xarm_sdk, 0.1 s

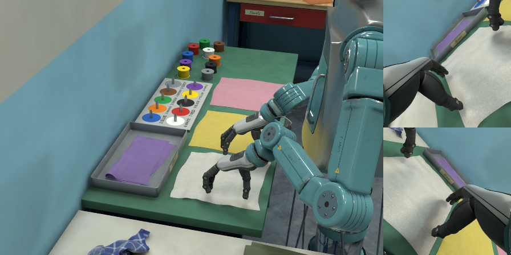R 314 -48 37, 7 -2 -100, 100 3 7, 82, tips 15 -1 124, 21 95 126, 4 96 125. L 333 149 36, 8 1 -100, -99 7 -8, 83, tips 15 2 124, 21 -95 126, 4 -96 126. Base. Camera 229 1361 917, 15 -86 -49, -98 -18 2
right.set_servo_cartesian([314.2, -48.3, 36.5, 175.7, 1.0, 91.5])
right.set_gripper_position(723)
right.move_thumb(15.4, -0.9, 124.4)
right.move_index(20.6, 95.5, 125.5)
right.move_middle(4.1, 96.0, 125.0)
left.set_servo_cartesian([333.1, 148.5, 36.2, -175.7, 1.1, -94.1])
left.set_gripper_position(731)
left.move_thumb(15.5, 2.3, 124.5)
left.move_index(20.7, -94.6, 125.7)
left.move_middle(4.2, -95.7, 125.6)
base.move(0.0, 0.0, 0.0)

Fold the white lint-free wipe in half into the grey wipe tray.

right.set_servo_cartesian([323.1, -49.4, 38.1, 176.7, 1.4, 89.8])
right.set_gripper_position(641)
right.move_thumb(15.4, 4.7, 124.4)
right.move_index(20.6, 90.8, 125.5)
right.move_middle(4.1, 91.0, 125.0)
left.set_servo_cartesian([342.1, 146.4, 38.4, -176.5, 1.5, -94.6])
left.set_gripper_position(661)
left.move_thumb(15.5, -3.1, 124.5)
left.move_index(20.7, -90.7, 125.7)
left.move_middle(4.2, -91.8, 125.6)
base.move(0.0, -0.2, 0.0)
